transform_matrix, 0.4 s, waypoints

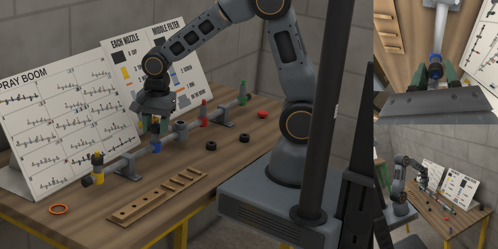R 413 150 99, -1 -1 -100, 95 30 -1, 37. Base. Camera -529 1365 798, 52 -75 -41, -81 -59 5
matrix: -0.301 0.954 -0.006 0.413 0.954 0.301 -0.009 0.150 -0.007 -0.009 -1.000 0.099; gripper: 0.037
base: 0.000 0.000 0.000

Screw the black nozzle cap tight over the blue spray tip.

matrix: -0.951 0.308 -0.006 0.413 0.308 0.951 -0.007 0.150 0.003 -0.009 -1.000 0.100
